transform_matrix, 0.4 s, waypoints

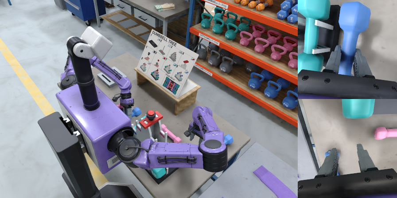R 475 -248 152, 0 0 -100, -16 99 0, 44. L 327 185 76, -30 -47 -83, 0 87 -49, 31. Base. Camera -186 -661 1181, 45 56 -70, 77 -64 -1
right matrix: -0.988 -0.157 0.000 0.475 -0.157 0.988 -0.002 -0.248 0.001 -0.001 -1.000 0.152; gripper: 0.044
left matrix: -0.955 -0.004 -0.298 0.327 0.143 0.870 -0.472 0.185 0.261 -0.493 -0.830 0.076; gripper: 0.031
base: 0.000 0.000 0.000

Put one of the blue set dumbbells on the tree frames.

right matrix: -0.988 -0.157 0.001 0.474 -0.157 0.988 -0.001 -0.249 -0.001 -0.001 -1.000 0.152
left matrix: -0.954 -0.003 -0.300 0.319 0.147 0.867 -0.476 0.122 0.261 -0.498 -0.827 0.189; gripper: 0.015
